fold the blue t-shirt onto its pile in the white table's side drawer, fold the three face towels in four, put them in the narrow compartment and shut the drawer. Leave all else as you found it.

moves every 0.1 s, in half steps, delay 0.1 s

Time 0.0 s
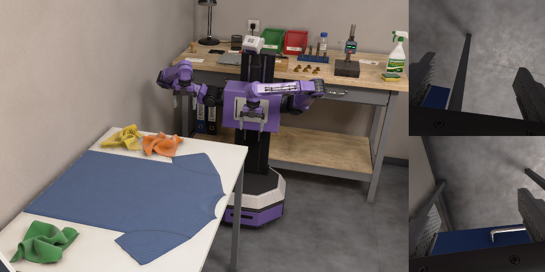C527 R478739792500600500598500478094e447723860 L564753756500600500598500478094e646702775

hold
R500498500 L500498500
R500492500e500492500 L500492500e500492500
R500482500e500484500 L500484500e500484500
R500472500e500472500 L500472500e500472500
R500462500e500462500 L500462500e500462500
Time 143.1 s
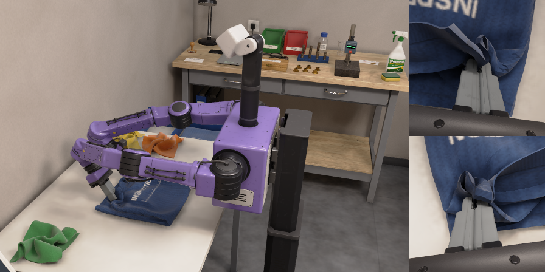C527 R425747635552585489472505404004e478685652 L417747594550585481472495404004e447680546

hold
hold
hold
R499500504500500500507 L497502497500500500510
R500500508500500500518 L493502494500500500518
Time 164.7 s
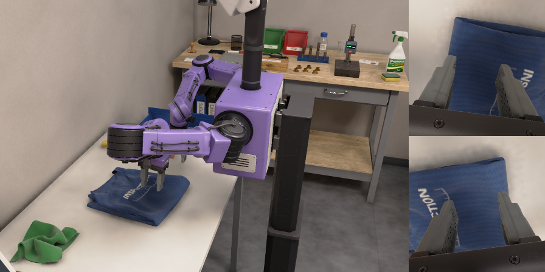C527 R479723620491599508592511463050e501652696 L459723571489599501408489537050e450636495

R538534476 L538534486
R516512490497502503500
L504504499
hold
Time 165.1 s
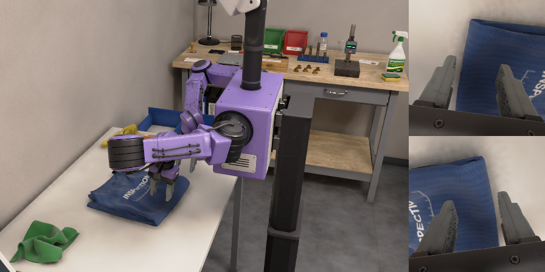C527 R484727617487599506591514461050e501655695 L464727570488599505409486539050e451639493

R500500500
R500504500499500502497 L500504500
R498522501501500502497 L499522502501500502500
R495546503503500505500 L497544503503500505496
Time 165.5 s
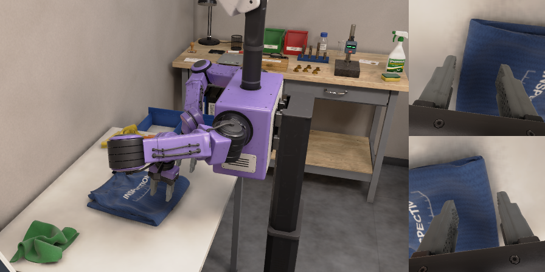C527 R484728617487599506591514461047e501656695 L464728570488599505409486539050e451639493

R494564505504500507500e500542492 L496562507504500507500
R495574503504500507497e502550492 L494572507504500507500
R495576503503500509500 L494576507503500509500
R495574503 L494574507
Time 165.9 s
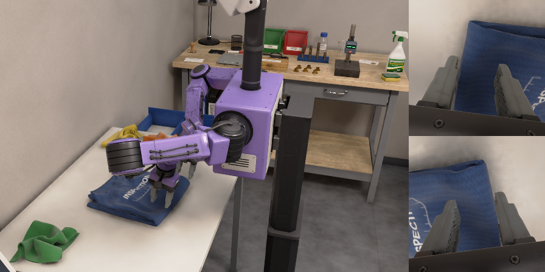C527 R483738617483598508590518461044e501662694 L463738571484598507409483538046e449645496

R495564503502500507500 L496564505502500507500e493544517
R498550501 L499550504
R500540500 L499540502
R501536498 L500534500
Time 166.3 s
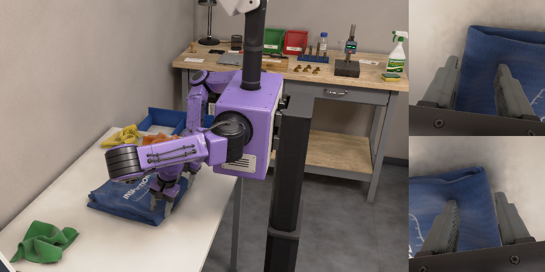C527 R482747617481598509590521461044e501667692 L462747572481598508410480538046e448651499

R500534500 L501534498
R500532500e506520495 L501532498
R500524500 L502524501
hold
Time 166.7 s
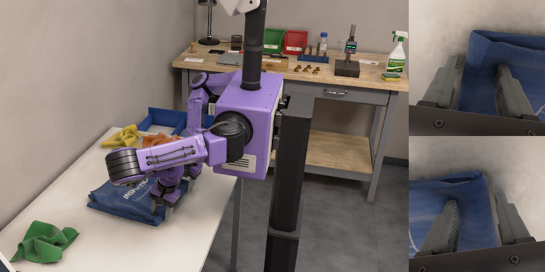C527 R482752617481598509590521461044e501670691 L462752571481598508410480538046e448654500

hold
L500500500500500500497
hold
hold
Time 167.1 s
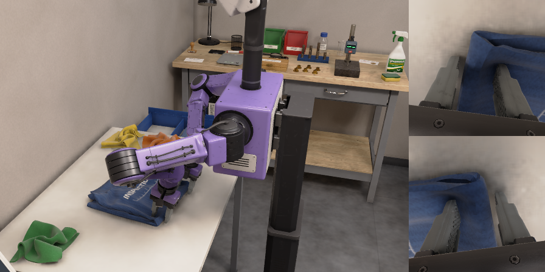C527 R482753617480598509590521461044e501670691 L462752572481598508410479538043e448654500

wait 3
R499500502500500500494 L498500499500500500495
R498500501500500500487 L498500501500500500489
R495500503 L496500501
R495500503500500500491 L495500503500500500490
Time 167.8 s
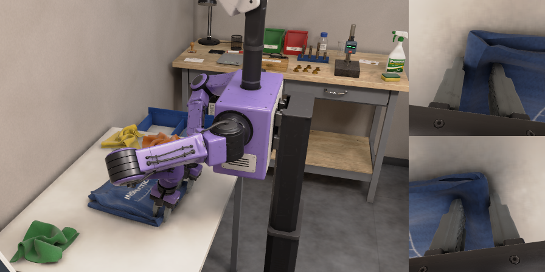C527 R482752617480598509590521461031e501670691 L462752572481598508410479538032e448654500

R495500503 L495500503500500500490
R495500503500500500495 L493500502500500500495
R495500503 L493500502
R493500502501500498492 L493500502500500500493
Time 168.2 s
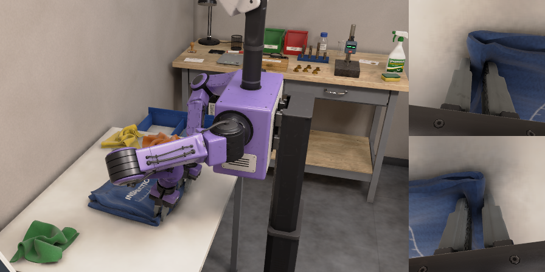C527 R481752618480598509590522461018e501670691 L462752572481598508410479538018e448654501

R493500502 L493500502
R493500502500500500495 L495502503500500500495
R493500502 L493502502
R494502505
